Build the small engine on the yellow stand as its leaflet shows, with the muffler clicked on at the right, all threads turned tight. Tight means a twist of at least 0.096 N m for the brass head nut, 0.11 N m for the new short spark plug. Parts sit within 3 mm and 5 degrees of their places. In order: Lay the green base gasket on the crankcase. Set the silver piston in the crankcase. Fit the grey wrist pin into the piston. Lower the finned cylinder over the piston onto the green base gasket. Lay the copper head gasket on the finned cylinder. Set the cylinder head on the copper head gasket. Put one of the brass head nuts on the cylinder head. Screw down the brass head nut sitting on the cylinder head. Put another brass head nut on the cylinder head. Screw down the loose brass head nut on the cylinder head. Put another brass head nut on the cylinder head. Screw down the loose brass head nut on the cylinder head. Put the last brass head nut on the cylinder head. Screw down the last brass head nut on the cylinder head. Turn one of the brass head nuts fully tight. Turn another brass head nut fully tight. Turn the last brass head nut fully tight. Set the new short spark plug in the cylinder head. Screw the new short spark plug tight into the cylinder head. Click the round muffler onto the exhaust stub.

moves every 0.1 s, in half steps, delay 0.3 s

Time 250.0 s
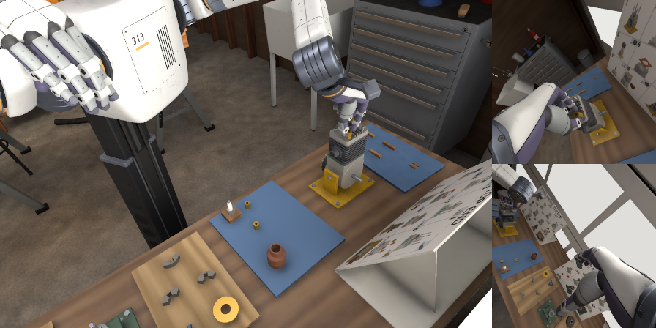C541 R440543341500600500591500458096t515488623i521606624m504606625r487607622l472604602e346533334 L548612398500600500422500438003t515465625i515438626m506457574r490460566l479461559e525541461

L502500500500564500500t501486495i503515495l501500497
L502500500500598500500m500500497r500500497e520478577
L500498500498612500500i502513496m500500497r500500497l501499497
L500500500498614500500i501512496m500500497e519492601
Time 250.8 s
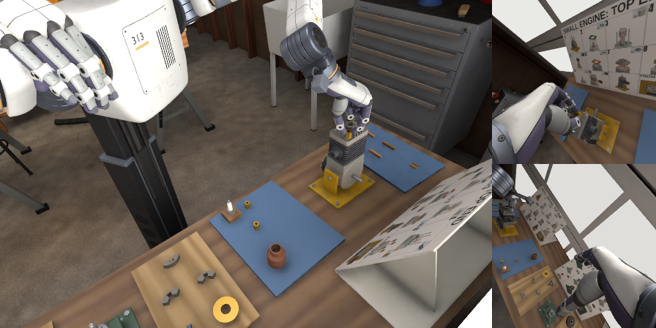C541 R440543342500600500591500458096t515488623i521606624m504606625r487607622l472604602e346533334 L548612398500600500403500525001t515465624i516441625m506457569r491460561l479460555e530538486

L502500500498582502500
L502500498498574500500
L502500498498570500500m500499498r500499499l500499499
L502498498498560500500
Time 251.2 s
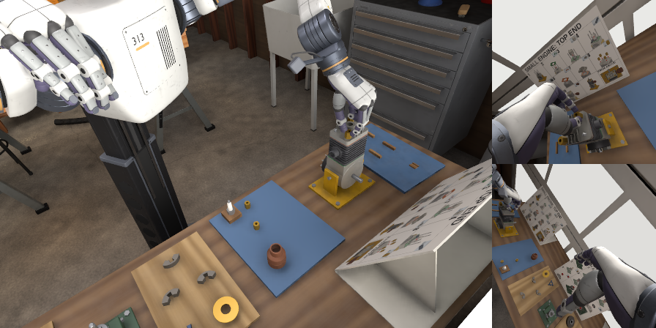C541 R440543342500600500591500458096t515488623i521606624m504606625r487607622l472604602e346533334 L548612398500600501447499585001t515465624i516441625m507456565r490459558l479460552e531539498

L502500498498534502500
Lr500499499
hold
hold
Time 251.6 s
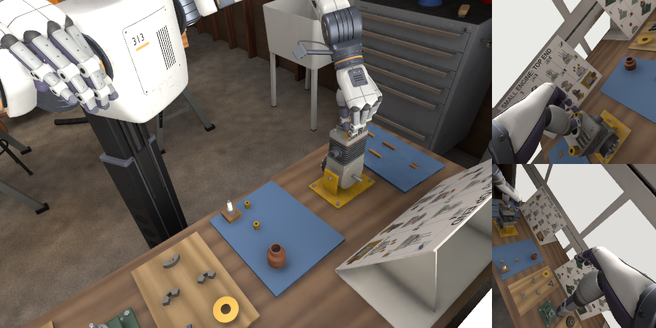C541 R440543342500600500591500458096t515488623i521606624m504606625r487607622l472604602e346533334 L548612398500600499484501599002t516465624i516441625m507455563r490459557l478459551e532547502

L502498498502496500500t501491498i501507498
L502496496502488500500t500499500i500501500
L502494496502464500500t500502500i500498500
L500494498500442500500t500503500i500496500e494468490
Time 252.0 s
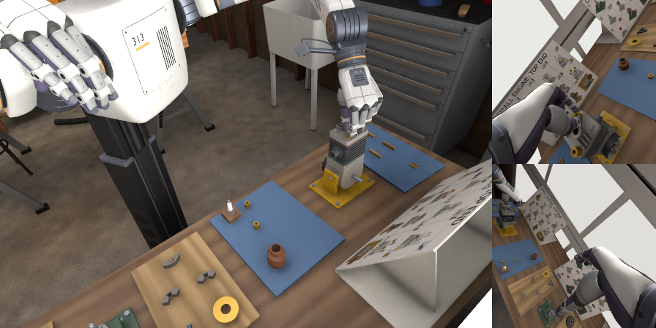C541 R440543342500600500591500458096t515488623i521606624m504606625r487607622l472604602e346533334 L548612398500600499484501599002t516465624i516441625m507455563r490458556l478459551e532547502

L498492500500428500500t500501499e498488490
L498496500500420500500i500499500e503504480
L500498500500410500500t500501500i499500500m500501503r500501502l500501502
L500498500500400500500i499499500m500500504r500502506l500501503e496482436
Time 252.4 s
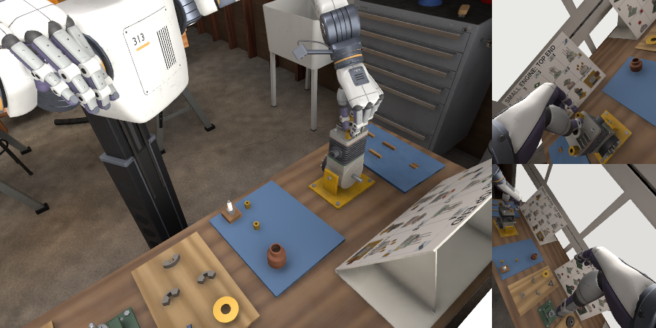C541 R440543341500600500591500458096t515488623i521606624m504606625r487607622l472604602e346533334 L548611398500600500457500590007t516469625i516438625m507455563r490458556l478459551e531542500

L500498498500390500500m500500504r500501505
L500500498502386500500m500500507l501501505e487486400
L498502498502384500500r500500502
L498504500502384500500m499500505r500500502l500501504e479508393
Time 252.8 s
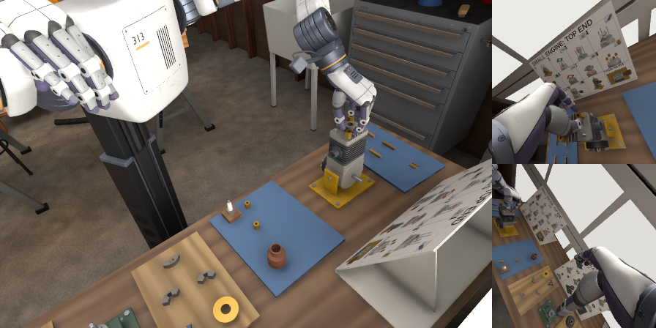C541 R440543342500600500591500458096t515488623i521606624m504606625r487607622l472604602e346533334 L548611398499600500411500546008t515470624i515437625m507456566r490460560l478460554e531541488

L498508500502382500500r500500502l500500502
L498508500502402500500m500500502r500500502
L496506500502446502500m500500501r500500502
Lr500500502
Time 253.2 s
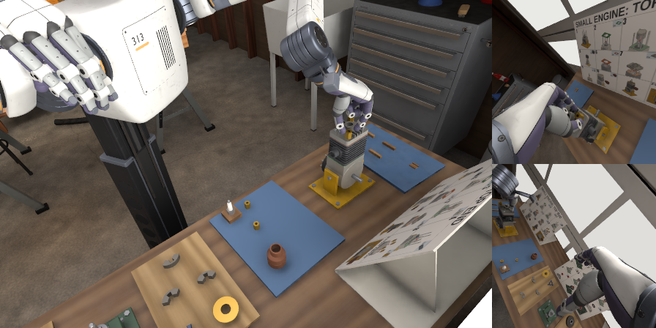C541 R440543341500600500591500458096t515488623i521606624m504606625r487607622l472604602e346533334 L548611398500600499410500457008t515470625i515436625m506456573r490460563l478461559e527542468

hold
hold
hold
L502504498t499495500i500504500
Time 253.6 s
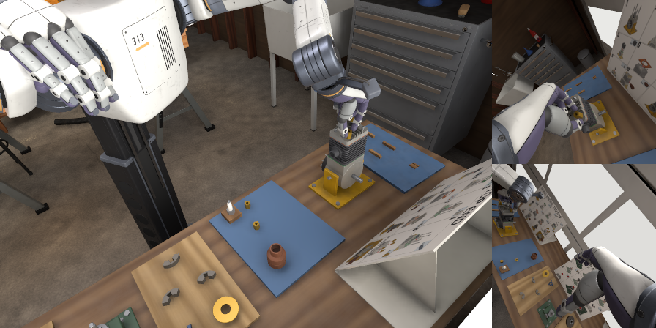C541 R440543341500600500591500458096t515488623i521606624m504606625r487607622l472604602e346533334 L548611398500600500422500437008t515470625i515436625m506456574r490460566l479460559e526545463

L502506500
L500504502500502500500t500495500i501504500
L500500502500504500500t500495500i500499500
L500500500500506500500t500496499i500504499
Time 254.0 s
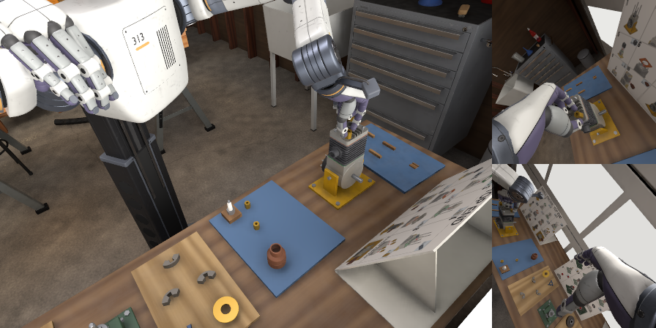C541 R440543341500600500591500458096t515488623i521606624m504606625r487607622l472604602e346533334 L548612398500600500422500437005t515467625i515438625m506456574r490460566l479460559e526545462

L500500500500514500500t500491497i501509497m500500498r500500498l500500499e502492508
L502500500500550500500t501487495i502515495m500500497r500500497l501500497
L502500500500590500500t501487495m500500497e516472568
L502500502500612500500t502486495i503514495m500500497r500500497l501499498
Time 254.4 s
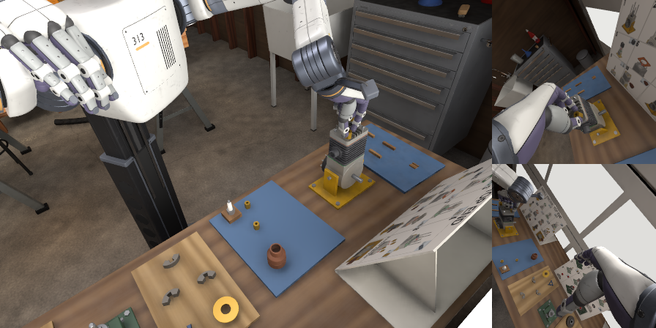C541 R440543341500600500591500458096t515488623i521606624m504606625r487607622l472604602e346533334 L548612398500600500420500440002t515465625i515439625m506456574r490460566l479460559e526544464

L502500502498616500500i502513496m500500497r500500497l500500498
L502500500498614500500m500500497l500500498e517500602
L502500500498614500500m500500497r500500497l500500498
L502500500500606500500
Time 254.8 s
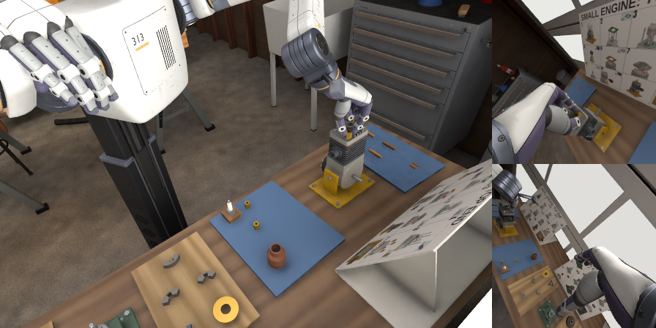C541 R440543342500600500591500458096t515488623i521606624m504606625r487607622l472604602e346533334 L548612398500600501400500508001t515465624i516441625m506456570r490460561l479460556e530541480

L502500500500596502500m500500497r500499497l500499498e500504562
L502500498498588502500
L502500498498578502500m500500497l500499498
L502500498498572502500r499499499
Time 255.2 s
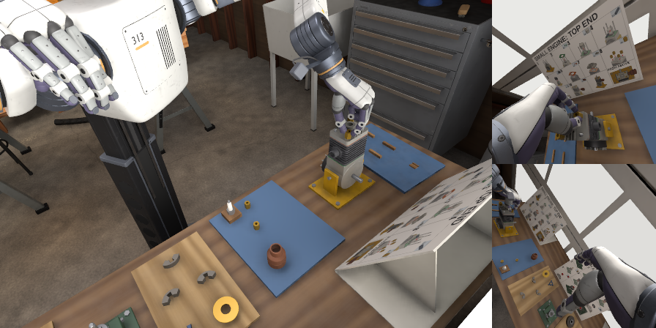C541 R440543342500600500591500458096t515488623i521606624m504606625r487607622l472604602e346533334 L548612398500600501434499575001t515465624i516441625m506456566r490460559l479460553e532542497

L502500498498562500500e506532510
L502500498498536500500m500499499r499499499
hold
hold
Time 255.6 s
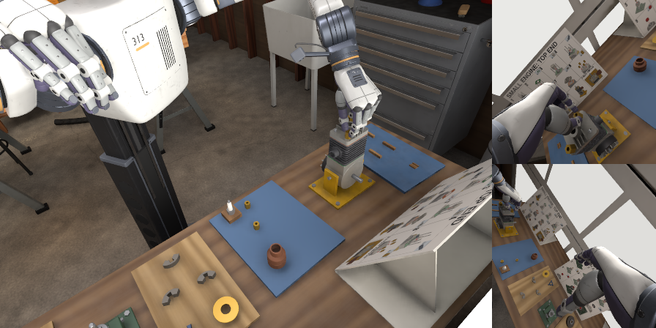C541 R440543342500600500591500458096t515488623i521606624m504606625r487607622l472604602e346533334 L548612398500600500479500598001t515465624i516441625m506456564r490458557l478459551e532547501

L502500498500500500500
hold
hold
L502498496500496500500t500491497i501507497
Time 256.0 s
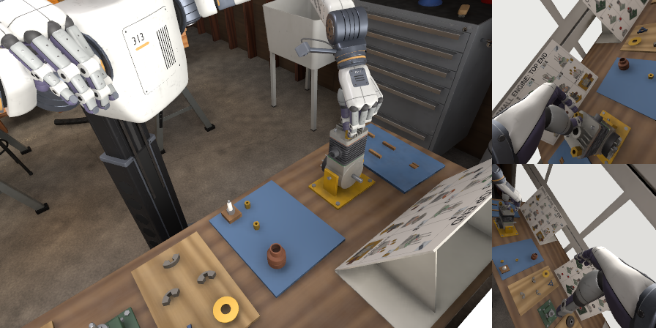C541 R440543342500600500591500458096t515488623i521606624m504606625r487607622l472604602e346533334 L548612398500600500484500599002t516465624i516441625m507455563r490458556l478459551e532548502

L502496496502488500500t500498500i500501500
L502494496502464500500t500501500i500498500
L502494498502442500500t500503500i499496500
L500494500500430500500e492462482
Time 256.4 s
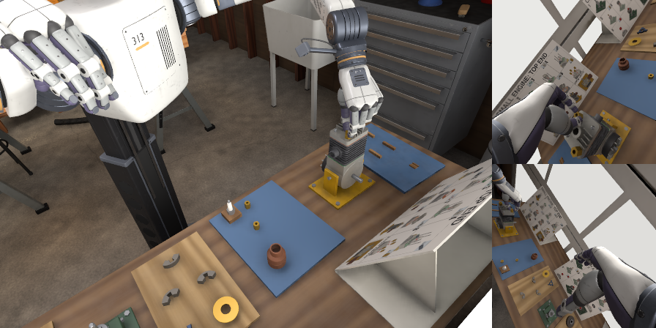C541 R440543342500600500591500458096t515488623i521606624m504606625r487607622l472604602e346533334 L548612398500600499483500599003t516466625i516441625m507455563r490458556l478459551e532548502

L498496500500420500500
L498496500500412500500t500501499i500499500m500501503r500501502l500501502
L500496500502404500500i500499500r500501504l501503503
L500500500502394500500t500501500m500501507l501502505
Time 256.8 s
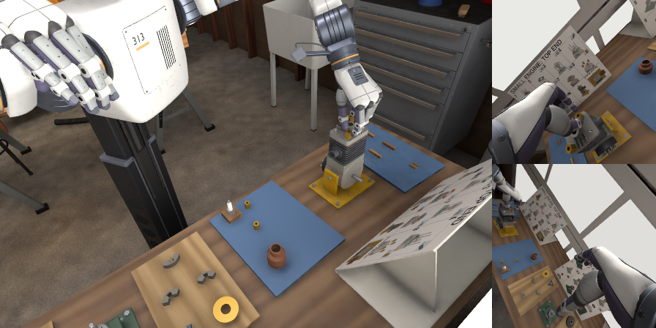C541 R440543341500600500591500458096t515488623i521606624m504606625r487607622l472604602e346533334 L548611398499600500445500584008t516469625i515438625m507455563r490458556l478459551e531540498

L500502498502386498500m500500505r500501506e487488400
L498502498502384498500m500500503
L496502498502384500500m500500502r500500504l500500502e477504393
L496508500502382502500m500500502r500500502l500500502
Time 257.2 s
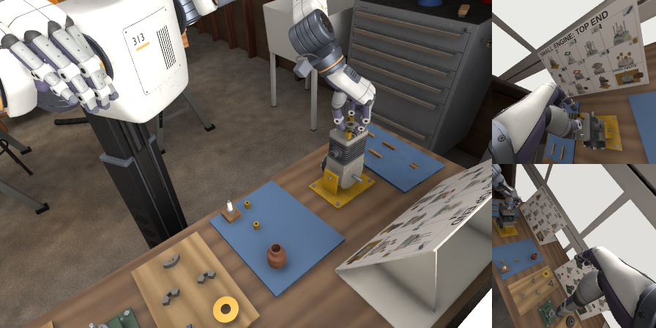C541 R440543342500600500591500458096t515488623i521606624m504606625r487607622l472604602e346533334 L548611398500600500402500519009t515470624i515436625m507456569r490460561l479461556e530538483

L498508500502398500500r500500502
L498506500502442500500m500500502l500500502
Lm499500502
hold
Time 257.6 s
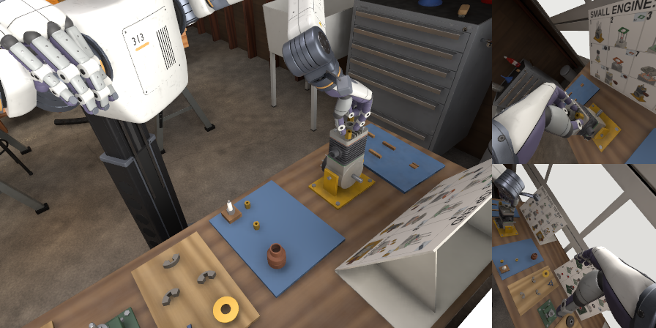C541 R440543341500600500591500458096t515488623i521606624m504606625r487607622l472604602e346533334 L548611398500600500413500450009t515470625i515436625m507456571r490460565l478461558e525541464

Lm500500502l501500500
hold
Lt500496500i500502500m500500501
L500504498t499495500i500504500
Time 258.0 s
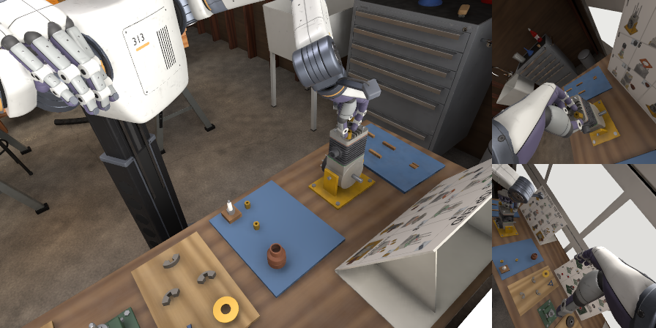C541 R440543342500600500591500458096t515488623i521606624m504606625r487607622l472604602e346533334 L548611398500600500422500437009t515470625i515436625m506457573r490460566l478461560e525542461

L500506500500502500500t499495500
Lt500495500i499500500
L500502502500502500500t500495500i500499500
L500500500500506502500t501496499i501504499
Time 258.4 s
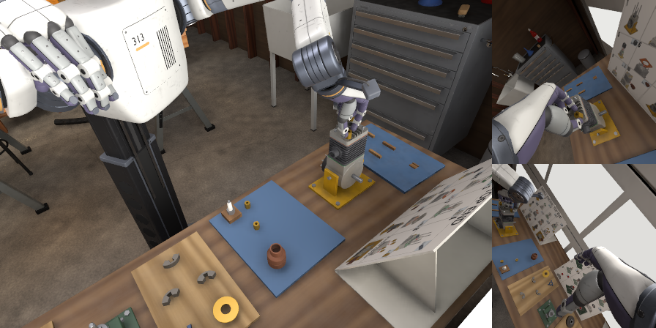C541 R440543341500600500591500458096t515488623i521606624m504606625r487607622l472604602e346533334 L548612398500600500422500437004t515466625i515438625m506457574r490460566l479461560e525542461

L502500500500512500500t501491496i502510497m500500497r500500498l500500498
L502500500500542500500t501487494i502515495r500500497e507482532
L502500502500582500500t501486495m500500497r500500497l501500497
L502500502498608500500m500500497r500500497e522476591
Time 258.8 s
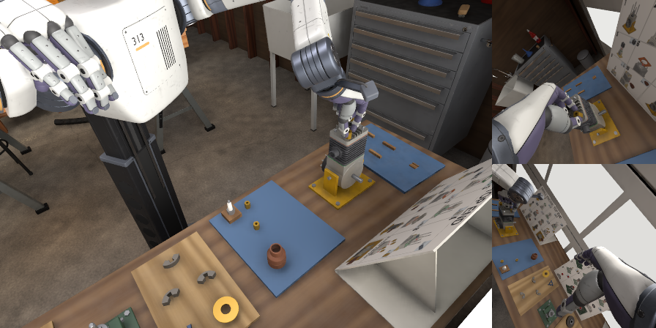C541 R440543341500600500591500458096t515488623i521606624m504606625r487607622l472604602e346533334 L548612398500600500419500441002t515464625i516439625m506456574r490460566l479461559e525542462

L502498502498614500500i502512496m500500497r500500497l501499497
L502500500500614502500m500500497r500500497e519498603
L502500500500616502500m500500497r500500497l500500498
L502500500498606500500t502486495m500500497r500499497l500500498e510512588
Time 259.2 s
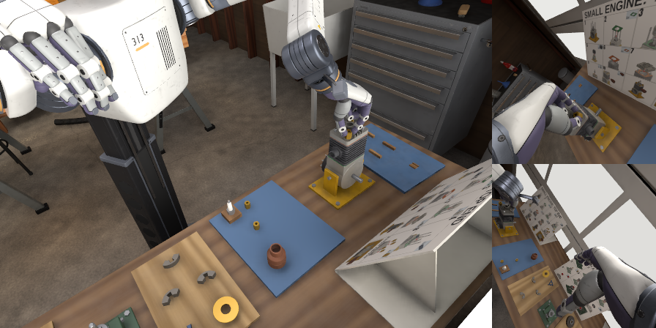C541 R440543342500600500591500458096t515488623i521606624m504606625r487607622l472604602e346533334 L548612398500600500400500503001t515465624i516441625m506456570r490460562l479461556e529538478

L502500500498596500500e502502566
L502500498498586500500m500500497r500499498l500499498
L502500498498578502500
L502498498498574502500
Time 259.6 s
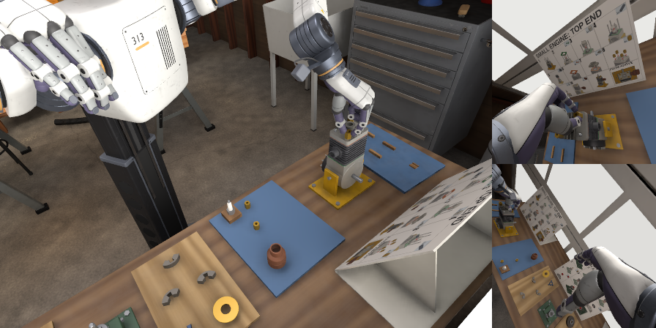C541 R440543342500600500591500458096t515488623i521606624m504606625r487607622l472604602e346533334 L548612398500600501430499571001t516464624i516440625m506456566r490460558l479460553e531539495

L502498498498568500500m500499498r500499499l500499499
L502498498498548500500
hold
Lt500486495r499499499
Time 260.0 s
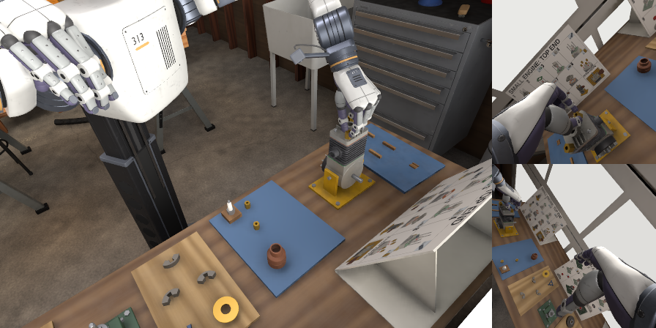C541 R440543342500600500591500458096t515488623i521606624m504606625r487607622l472604602e346533334 L548612398500600501475499597002t516465624i516441625m506456564r490459557l478459551e532545501

hold
Lt500488496i502509497
L502498496500496500500t500495499i501504499
L502496496500492500500t500501500i500499500r501500500
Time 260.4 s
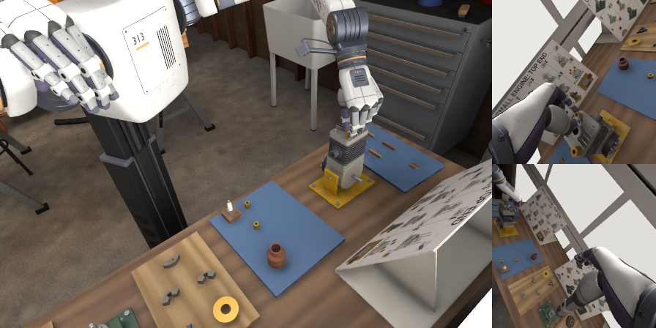C541 R440543342500600500591500458096t515488623i521606624m504606625r487607622l472604602e346533334 L548612398500600500484500599002t516465624i516441625m506455563r490458556l478458551e532548501

L500494496500470500500t500502500i499497500
L500494498502446500500t500502500i499497500
L500494500502430498500i499499500e492462484
L500496500502424498500t500500499
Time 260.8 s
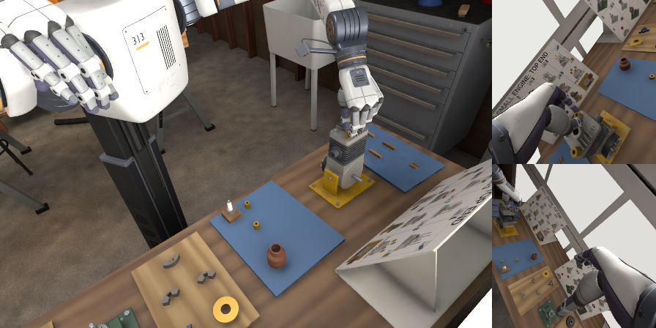C541 R440543342500600500591500458096t515488623i521606624m504606625r487607622l472604602e346533334 L548612398499600500480500598005t516468625i516440625m506455563r490458556l478458551e532546501

L498496500500414500500t500501499m500500502r500501502l500501501
L500496500500406500500i500499500m500501505r500501504l500501504
L500498500500396500500t499501500i500498500m500503506l500501503e492482424
L498500498500388500500m500501507r499501506l501501505
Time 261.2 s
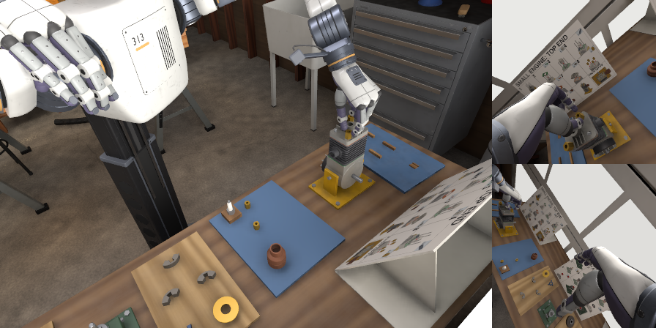C541 R440543341500600500591500458096t515488623i521606624m504606625r487607622l472604602e346533334 L548611398500600501436499577007t516469624i515438625m506455563r491458556l478459551e531539496

L498502498502382500500t499501501l500500503e481490391
L498504498502384500500m500499504r500501504l500500503
L498506500502384500500r500500502
L496510500502394500500m500500502r500500502l500500501e478530411
